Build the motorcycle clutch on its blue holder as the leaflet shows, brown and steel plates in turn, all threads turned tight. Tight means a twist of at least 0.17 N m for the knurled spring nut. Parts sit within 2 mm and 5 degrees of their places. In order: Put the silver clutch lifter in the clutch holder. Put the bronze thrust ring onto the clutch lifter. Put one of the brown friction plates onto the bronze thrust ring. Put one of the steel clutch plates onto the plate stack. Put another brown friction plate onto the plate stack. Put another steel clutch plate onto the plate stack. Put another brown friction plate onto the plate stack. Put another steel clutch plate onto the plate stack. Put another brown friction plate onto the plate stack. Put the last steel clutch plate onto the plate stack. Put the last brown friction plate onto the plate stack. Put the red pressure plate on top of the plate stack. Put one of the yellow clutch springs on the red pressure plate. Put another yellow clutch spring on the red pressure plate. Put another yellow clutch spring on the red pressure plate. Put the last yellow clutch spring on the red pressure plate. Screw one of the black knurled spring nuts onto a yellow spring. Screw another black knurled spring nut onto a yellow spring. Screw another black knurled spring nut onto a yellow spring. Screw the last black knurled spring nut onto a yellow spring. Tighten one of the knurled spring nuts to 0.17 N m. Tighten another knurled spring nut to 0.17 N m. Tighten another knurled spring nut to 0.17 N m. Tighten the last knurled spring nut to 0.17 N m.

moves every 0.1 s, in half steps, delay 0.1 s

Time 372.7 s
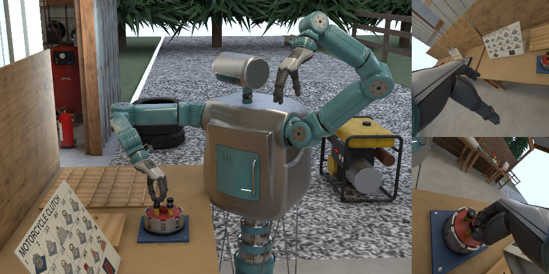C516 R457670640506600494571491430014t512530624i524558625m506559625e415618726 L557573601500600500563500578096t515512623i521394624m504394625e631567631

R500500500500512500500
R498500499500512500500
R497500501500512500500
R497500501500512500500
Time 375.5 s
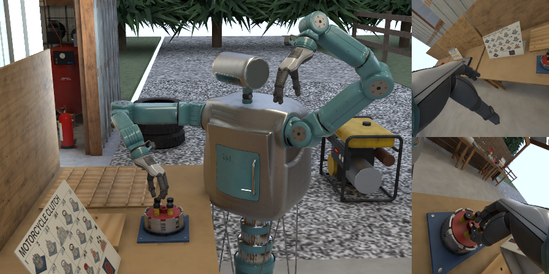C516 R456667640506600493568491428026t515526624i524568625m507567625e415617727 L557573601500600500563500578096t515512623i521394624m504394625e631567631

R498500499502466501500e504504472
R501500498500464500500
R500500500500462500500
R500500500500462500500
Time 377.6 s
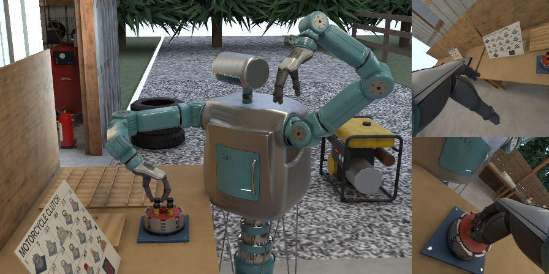C516 R456670640508600500599492491020t515528625i524563625m507562626e419622708 L557573601500600500563500578096t515512623i521394624m504394625e631567631

Ri500495500
R498502499i500495500m500501499
Rt500502500i500499500m500498500
Rt501510498i499496498m500494498
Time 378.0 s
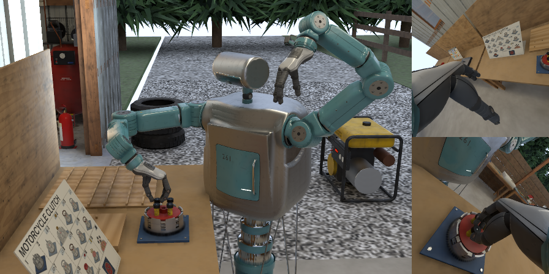C516 R457670640508600500599492491019t515527624i524559626m506562625e419622708 L557573601500600500563500578096t515512623i521394624m504394625e631567631

Rt502518495i498493497m500491497
Rt502520494i498491497m500491496
Ri498490496
Rt501519494i498489496m499490496
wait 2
R500500500498502499500
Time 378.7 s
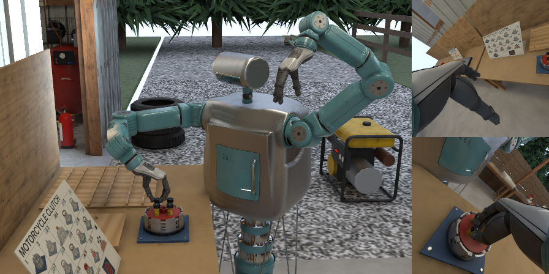C516 R457670640508600500599492491014t515530624i523559625m506559625e419622708 L557573601500600500563500578096t515512623i521394624m504394625e631567631

R500500500498514499500
R500500500500528500500
R500500500500536500500
R500500500500536500500t503521493
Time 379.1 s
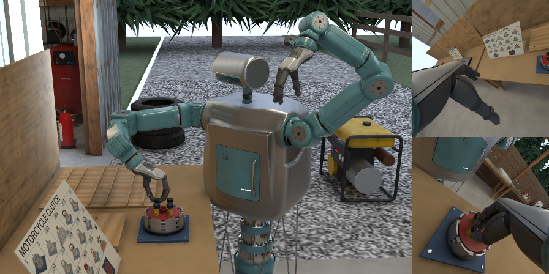C516 R457670640509600498598491481014t514530624i523559625m506560625e418622711 L557573601500600500563500578096t515512623i521394624m504394625e631567631

R498500499500536500500m499489495e491488532
R498500499500536500500t506523492i498490496m499488494
R499500497500538500500t508526491i498488496m499486493
R499500497498536499500t509527490i498488495m500485492
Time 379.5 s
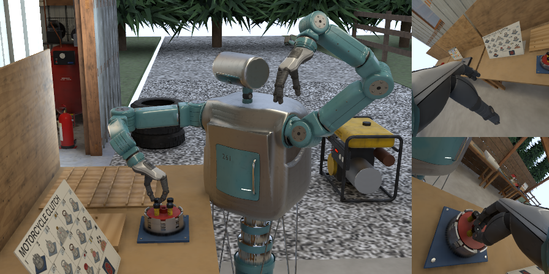C516 R457670640508600497589492456013t510530624i523558625m506560626e416621719 L557573601500600500563500578096t515512623i521394624m504394625e631567631

R499498497498528499500
R498498499500518500500t511527490
R497498498500514500500
R497500498500514500500t513527490i497491496m497484492
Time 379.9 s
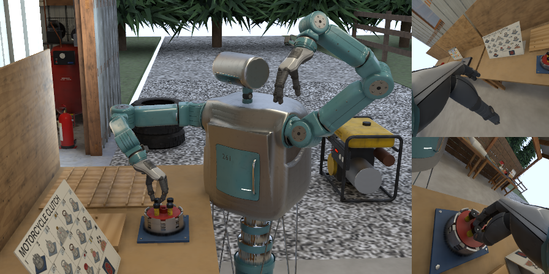C516 R457670640507600495579491439013t508531623i524556624m508561625e415620723 L557573601500600500563500578096t515512623i521394624m504394625e631567631

R497500498499514502500
R497500498499514502500t514527490i497490496m497483492
R498500496500514500500
R498500496500512500500
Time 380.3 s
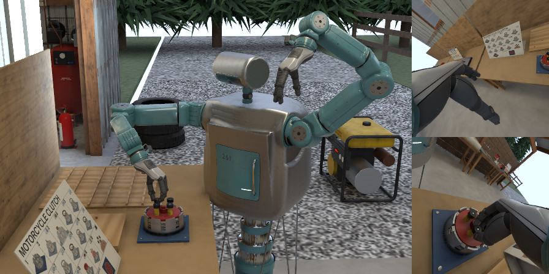C516 R457670640506600494573491432012t509531623i524557625m505560625e415619725 L557573601500600500563500578096t515512623i521394624m504394625e631567631

R498498499500512500500t515527490m501486493
R498500499500514500500e499486509
R500500500500500500500t515527489i497488495
hold
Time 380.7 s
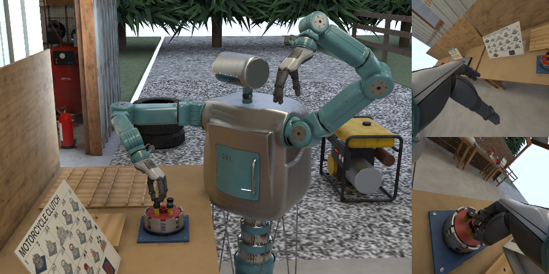C516 R457670640506600494567491426012t510531624i524558625m505559625e415617727 L557573601500600500563500578096t515512623i521394624m504394625e631567631

hold
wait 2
Rt514526491
Rt507513497i498494498m500493497
Rt500500499i500501500m500500501
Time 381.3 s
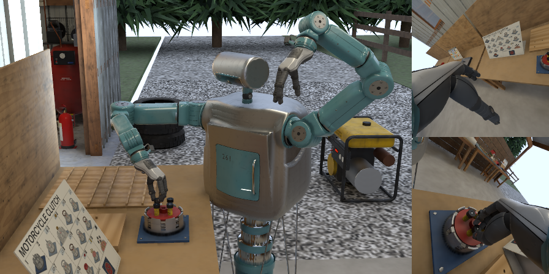C516 R456670640506600494569491428013t511531624i524558625m505559625e415617726 L557573601500600500563500578096t515512623i521394624m504394625e631567631

Rt500499500m500501500
Rt501499500i500502500m500501500
Rt502499500i500502500m500502499
Rt502498500i500503500m500503500
Rt503496500i500507500m500507499
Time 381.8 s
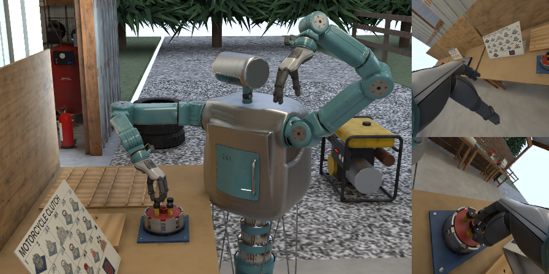C516 R457670640506600494569491428018t510528624i525561625m505561626e415617726 L557573601500600500563500578096t515512623i521394624m504394625e631567631

Rt504496500
Rt503499501i499504500m501503500
hold
Rt501502500
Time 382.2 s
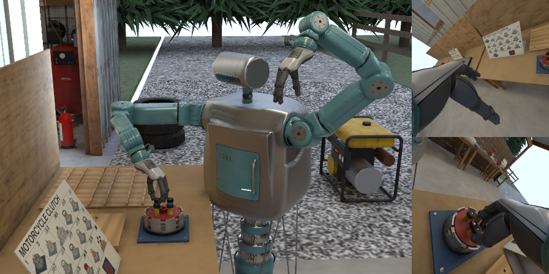C516 R457670640506600494569491428028t514525624i524567625m506568625e415617726 L557573601500600500563500578096t515512623i521394624m504394625e631567631

hold
Rt501501500
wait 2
R499478502500502500500
R498456503500504500500
R493450514502514501500
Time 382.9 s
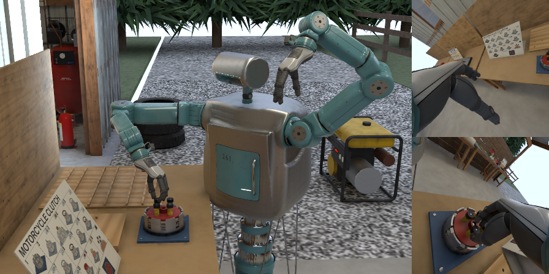C516 R456667640506600494568491427026t515526624i524567625m506567625e415617727 L557573601500600500563500578096t515512623i521394624m504394625e631567631

R490460527504524501500
R484464535504532501500
R482466538503536502500
R481466540503536502500
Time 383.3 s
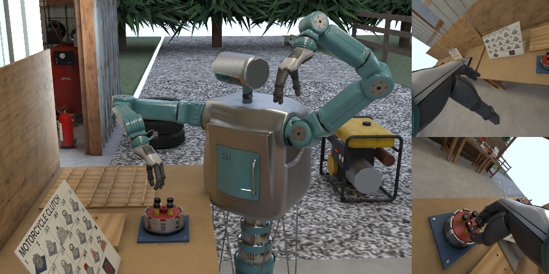C516 R454658646504600495553494416026t515526624i524567625m506567625e415611734 L557573601500600500563500578096t515512623i521394624m504394625e631567631

R481466540504536501500
R481466540504538501500
R481466540504538501500
R482466538506536502500
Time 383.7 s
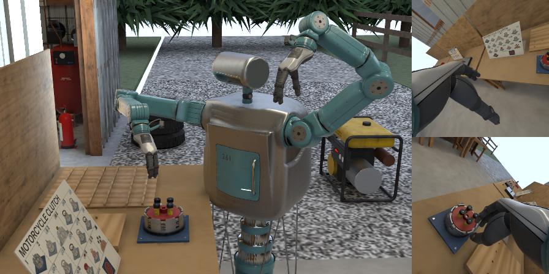C516 R450651654502600497528496404026t515526624i524567625m506567625e416608745 L557573601500600500563500578096t515512623i521394624m504394625e631567631

R483468537505534503500
R486474529503528502500
R490480522503520499500
R494490513503510499500
